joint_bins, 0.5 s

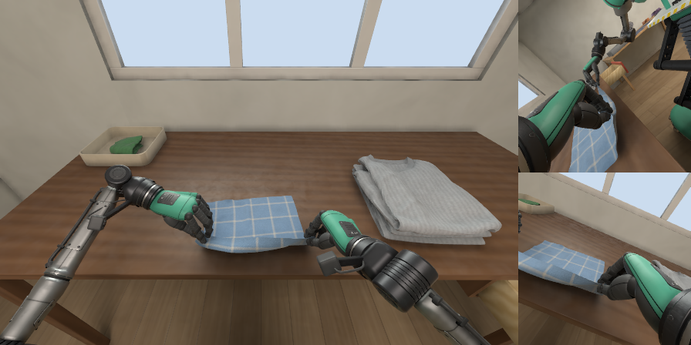R joints -4 40 -18 138 9 -54 51, 435 -121 894, 33 33 -88, 94 -1 34, 0, tips 15 38 126, 20 52 126, 4 51 126, -12 47 121, -28 49 109. L joints 31 27 -13 86 99 -100 -78, 437 132 895, -12 -48 -87, 23 84 -49, 0, tips 12 -40 124, 22 -47 125, 4 -50 127, -13 -47 121, -28 -48 109. Torso joints 258. Base. Head 0 32. Camera 137 0 1323, 79 0 -62, 0 -100 0

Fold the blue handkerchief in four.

128 128 128 128 128 128 128 1 128 128 128 128 128 128 128 128 128 128 128 128 128 128 128 128 128 128 128 128 128 128 0 128 128 128 128 128 128 128 128 128 128 128 128 128 128 128 128 128 128 128 128 128
